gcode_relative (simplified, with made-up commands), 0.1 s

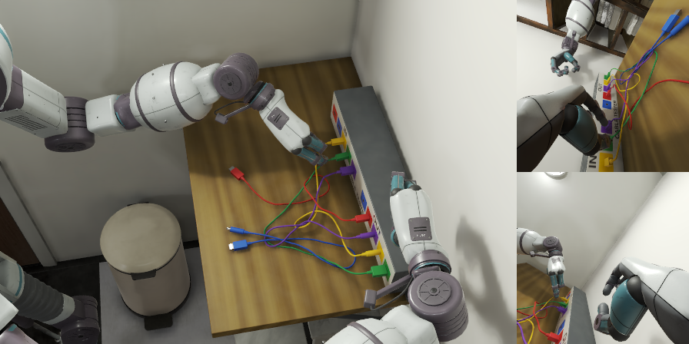R 775 -63 224, 16 67 -73, 9 72 68, 8, tips 24 38 133, 26 79 135, 9 55 93. L 701 190 85, 67 -1 -74, -25 94 -24, 4, tips 21 -40 153, 30 -77 154, 8 -50 80. Base. Camera 418 -640 1205, 10 58 -81, 98 -18 -1

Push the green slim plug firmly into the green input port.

T1 G91 G1 X0.0 Y0.0 Z0.0 A0.0 B0.0 C0.0 S8.6
T2 G91 G1 X5.4 Y0.1 Z-3.5 A0.0 B0.0 C0.0 S3.6
